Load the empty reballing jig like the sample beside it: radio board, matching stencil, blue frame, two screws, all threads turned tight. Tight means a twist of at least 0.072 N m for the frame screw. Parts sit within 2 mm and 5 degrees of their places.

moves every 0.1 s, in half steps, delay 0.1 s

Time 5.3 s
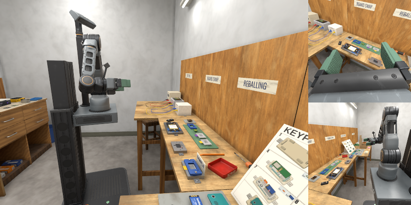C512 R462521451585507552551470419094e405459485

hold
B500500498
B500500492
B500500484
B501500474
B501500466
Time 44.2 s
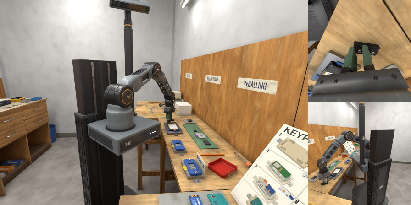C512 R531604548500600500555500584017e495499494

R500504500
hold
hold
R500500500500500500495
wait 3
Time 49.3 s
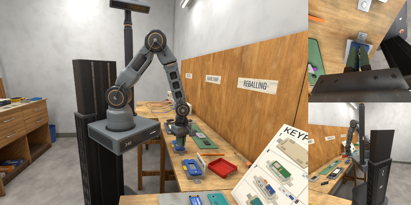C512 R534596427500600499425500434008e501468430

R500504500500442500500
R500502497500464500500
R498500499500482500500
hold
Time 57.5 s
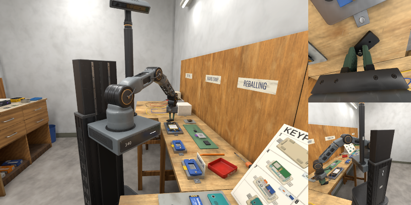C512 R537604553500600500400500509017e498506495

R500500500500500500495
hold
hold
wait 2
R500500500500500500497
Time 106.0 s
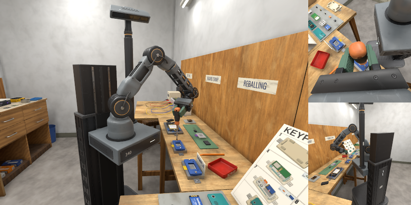C512 R531559444445547431421498562032e499481453

hold
R500492497500506497507
R502480494501504498500
R524466480508498496500
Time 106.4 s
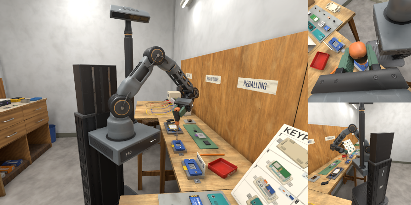C512 R531559444444547431422498562032e498481452

R552454466515490493500
R581474450525480493500
R603500439529472494500
R611510432530468492500
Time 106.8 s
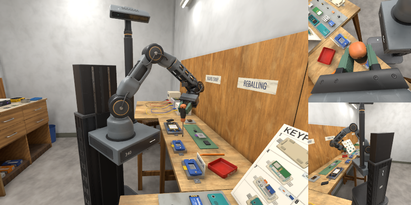C512 R543553436452558434416493554033e499480447

R612512430530464489500
R613518431527462490500
R613522431525462489500
R613526431523460489500
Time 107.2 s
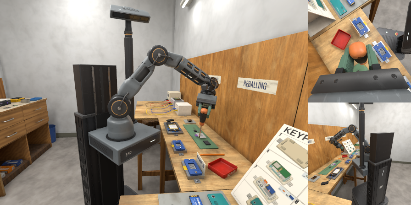C512 R567556422472574439405489530033e506484440

R613528431521458488500
R611532435519458487500
R607534437518460486500
R586546449511468488500
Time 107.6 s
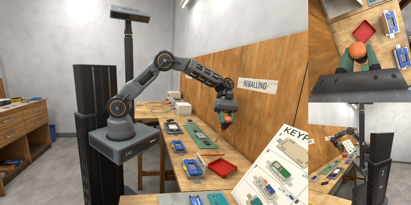C512 R590562408495584446400494501033e514492433

R562558466507476490500
R533554485
R512540494
R503530490500498500500
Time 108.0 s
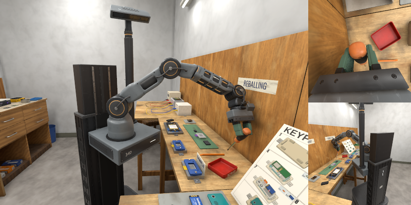C512 R601573402506587450401500488033e519498430

R501528478
R505532466
R505540462
R505548459
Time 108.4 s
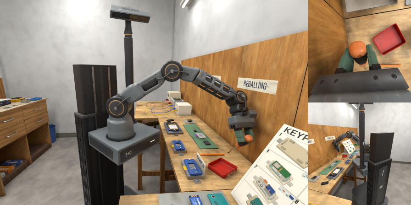C512 R602579397506587451401499487033e521502427

R505552459
R504556464
R505558469
R503558475498500499500
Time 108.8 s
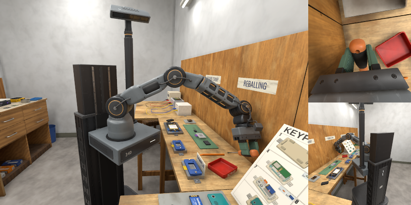C512 R603590389506587451401499487032e525509424

R502558480
R502552487
R501542491
R501532496
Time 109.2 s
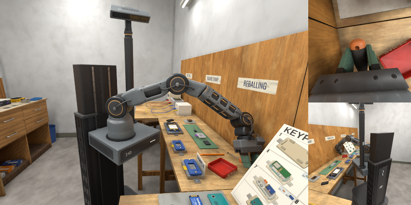C512 R603602385506587451401500487032e528516422

R500524497
R501512498
hold
hold
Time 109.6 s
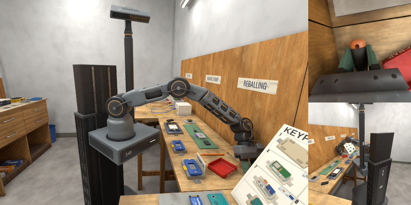C512 R603606385506587451401500487032e528518421

R500502500503500500500
R500504500504500501500
R500506500509500501507
R499508502513500502500
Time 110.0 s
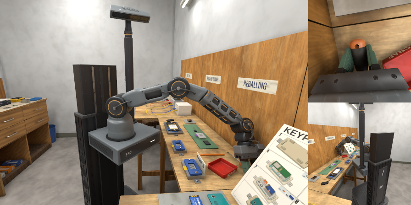C512 R603606385506588453401500487032e528518421

R499508502514500501500
R499508502510500500500
hold
hold
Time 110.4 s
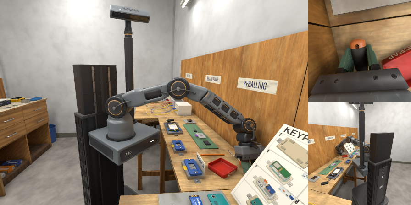C512 R603606384506591460401500486032e528518419

hold
hold
R499506502502500501515
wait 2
R498506503500502500500
hold
